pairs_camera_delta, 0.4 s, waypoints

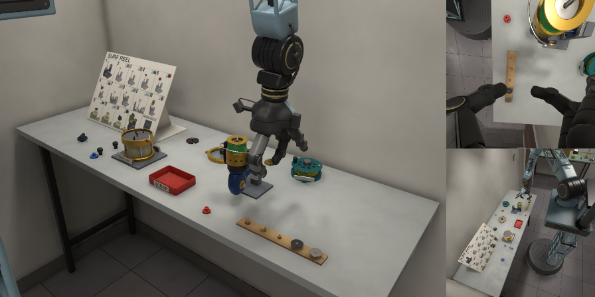R 112 45 938, 0 89 46, 58 -37 72, 43, tips 0 -38 162, 30 124 157, 0 29 160, -30 125 157. Base. Camera 619, 0 -90 -44

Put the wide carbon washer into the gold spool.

position x=+20 y=+44 z=-12 rotation rx=+0.6 ry=+0.1 rz=+0.2 grip=-6 thumb thumb_x=+0 thumb_y=+1 thumb_z=+0 index index_x=+0 index_y=-5 index_z=+4 middle middle_x=+0 middle_y=-7 middle_z=-2 ring ring_x=+0 ring_y=-4 ring_z=+3 | base forward=+0 left=+0 turn_left=+0.0
